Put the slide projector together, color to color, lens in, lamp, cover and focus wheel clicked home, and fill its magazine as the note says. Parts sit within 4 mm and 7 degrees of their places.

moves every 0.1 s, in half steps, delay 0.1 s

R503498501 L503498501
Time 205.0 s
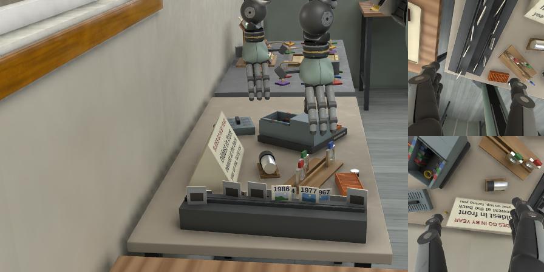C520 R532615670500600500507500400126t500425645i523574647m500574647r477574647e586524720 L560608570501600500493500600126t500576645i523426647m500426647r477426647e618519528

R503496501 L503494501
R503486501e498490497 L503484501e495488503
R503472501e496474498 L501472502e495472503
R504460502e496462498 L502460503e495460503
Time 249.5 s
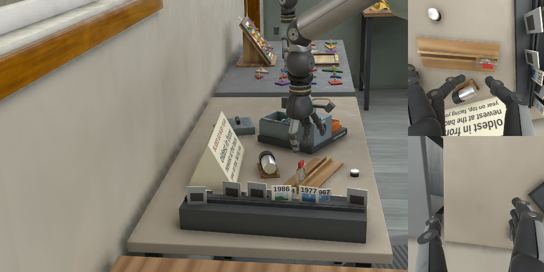C520 R575625810500600499509499400126t500425645i523574647m500574647r477574647e626526855 L559645623501600500446501416037t500526645i523396628m500472647r477397628e611530592

L501504481e508520493
L502502492
hold
hold
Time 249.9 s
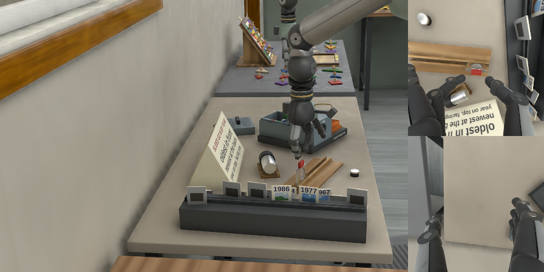C520 R575625810500600499509499400126t500425645i523574647m500574647r477574647e626526855 L559646617501600500447500415037t500526645i523396628m500472647r477397628e613532590

hold
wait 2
L501498502
hold
hold
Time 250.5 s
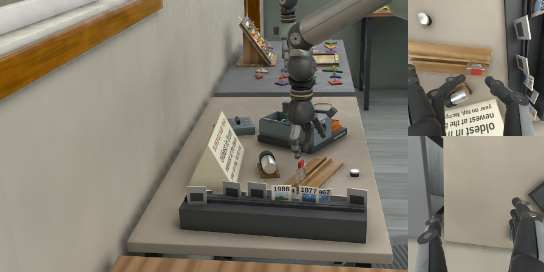C520 R575625810500600499509499400126t500425645i523574647m500574647r477574647e626526855 L559646618500600500447500415037t500526645i523396628m500472647r477397628e613532590

hold
Lt500501500m500503499
hold
hold
Lt500501500
Lm500501500
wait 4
L502508499
L502516499500502500500
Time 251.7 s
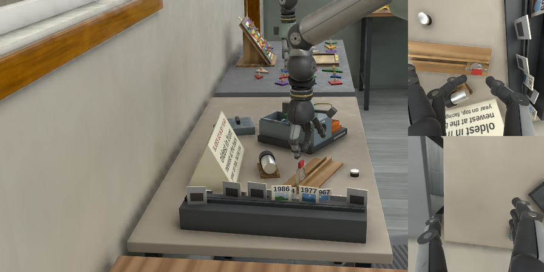C520 R575625810500600499509499400126t500425645i523574647m500574647r477574647e626526855 L559646618500600500447500415035t500528645i523396628m500475646r477397628e613532590

L502526499
L502532499501502502500
L503526501
L503516498500500500500
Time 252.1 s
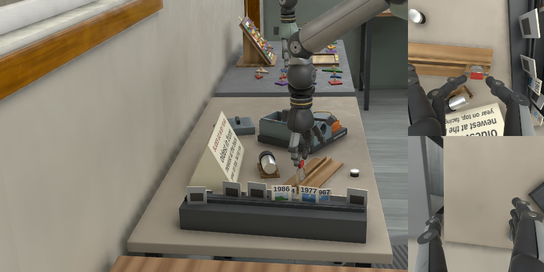C520 R574625810500600499509499400126t500425645i523574647m500574647r477574647e626526855 L558652618500600500446500416035t500528645i523396628m500475646r477397628e612535591

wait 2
L503498501
hold
Lt500492500m500506500
Lm500509499
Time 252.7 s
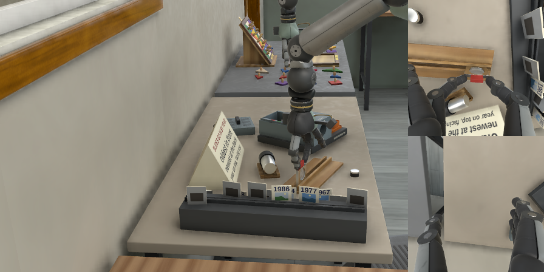C520 R575625810500600499509499400126t500425645i523574647m500574647r477574647e626526855 L559654618500600500446500416034t500527645i523396628m500476646r477397628e612537592

Lm500509499
Lm500509498
Lt500496500m500509498
Lt500494500m500509498
Lt500492499
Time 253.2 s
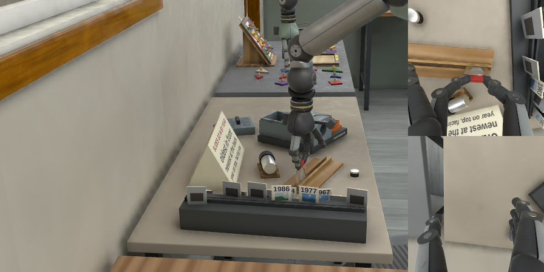C520 R575625810500600499509499400126t500425645i523574647m500574647r477574647e626526855 L559654618500600500446500416021t500522646i523396628m500483646r477397628e612537592

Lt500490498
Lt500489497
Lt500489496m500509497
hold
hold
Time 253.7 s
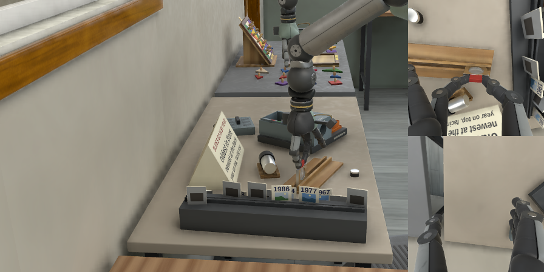C520 R575625810500600499509499400126t500425645i523574647m500574647r477574647e626526855 L559653618500600500446500416020t500519646i523396628m500481647r477397628e612536592

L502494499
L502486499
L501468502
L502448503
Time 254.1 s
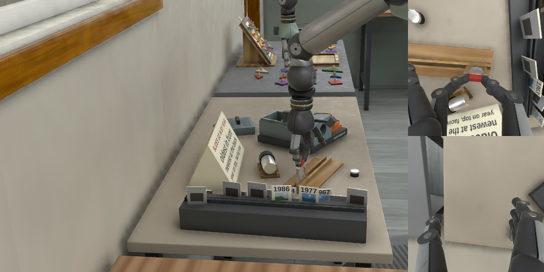C520 R574625810500600499509499400126t500425645i523574647m500574647r477574647e626526855 L559652618500600500446500416020t500518645i523396628m500481647r477397628e612536591

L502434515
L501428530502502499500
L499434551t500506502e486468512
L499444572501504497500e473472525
